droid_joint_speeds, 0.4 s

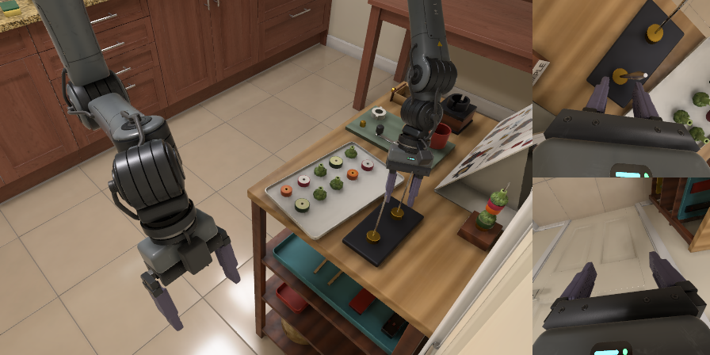R joints -4 -3 9 115 16 -91 -25, 456 -309 233, 34 0 -94, 0 100 0, 94. L joints 56 42 -106 75 -25 -2 -122, 485 230 55, 21 -36 -91, -86 -50 0, 43. Torso joints 771. Base. Camera 725 -443 760, -51 49 -71, 69 72 0

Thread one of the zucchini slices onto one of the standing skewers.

[0.00, 0.00, 0.00, 0.00, 0.00, 0.00, 0.00, 0.00, -0.28, 0.32, 0.21, 0.83, 0.20, -1.03, 0.89, 0.48, 0.000, 0.000, 0.000, 0.000]
